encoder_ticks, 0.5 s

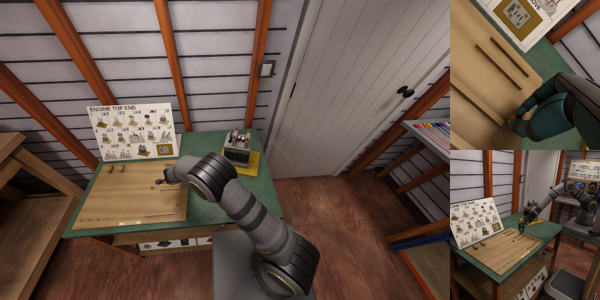R joints -50 50 -3 91 -64 28 105, 463 340 29, -1 0 -100, 100 -2 -1, 2, tips 13 28 105, 13 49 106, 6 37 55. Torso joints 578. Base. Camera 17 155 746, 65 -4 -76, -6 -100 0
1482,2622,2018,3083,1319,2365,3241,2,13,28,105,13,49,106,6,37,55,578,0,0,2048

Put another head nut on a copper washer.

1580,2452,2035,3212,1344,2320,3096,0,14,39,102,14,39,102,6,37,53,578,0,0,2048
